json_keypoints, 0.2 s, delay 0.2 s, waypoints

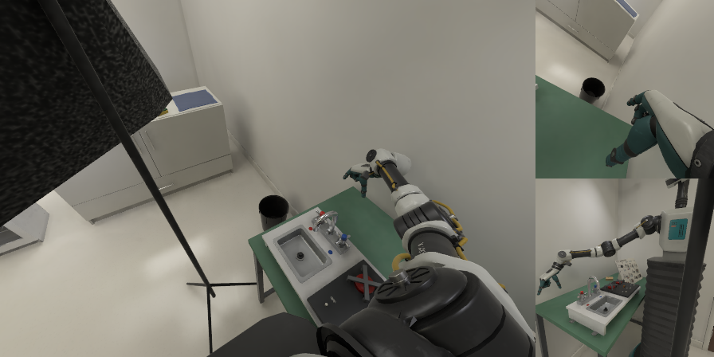R 416 -680 920, 0 0 -100, 100 -9 0, 71, tips 15 -12 123, 15 105 124, 6 43 74, -10 40 66, -21 39 60. Base. Head -30 44. Camera 61 -48 1569, 62 -36 -70, -50 -87 0
{"arm": {"points": [415.6, -680.1, 1039.6, 370.5, -676.0, 919.4, 461.5, -684.4, 919.7], "thumb": [14.6, -12.0, 123.0], "index": [15.0, 105.3, 123.8], "middle": [5.9, 43.4, 74.3], "ring": [-9.7, 39.9, 66.0], "little": [-21.3, 39.1, 59.6]}, "base": [0.0, 0.0, 0.000], "head": [-0.525, 0.767]}

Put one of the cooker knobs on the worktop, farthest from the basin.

{"arm": {"points": [416.5, -680.0, 1020.4, 371.5, -675.0, 900.4, 461.5, -684.1, 900.4], "thumb": [15.0, -11.4, 122.9], "index": [14.9, 105.4, 124.1], "middle": [5.9, 43.4, 74.2], "ring": [-9.7, 39.9, 65.5], "little": [-21.1, 39.3, 59.1]}, "base": [-0.3, 0.1, 0.000], "head": [-0.523, 0.767]}
